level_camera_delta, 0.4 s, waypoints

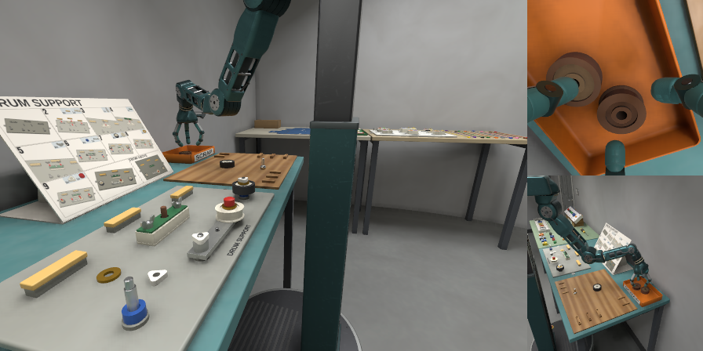R -345 172 1150, 0 100 1, 36 1 -93, 67, tips 0 -42 151, 36 21 149, -36 21 150. Base. Camera 234, 0 28 96, 100 1 0

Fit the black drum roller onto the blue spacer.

R614508392500534500501t500500499i501501500m500500500 B500500500
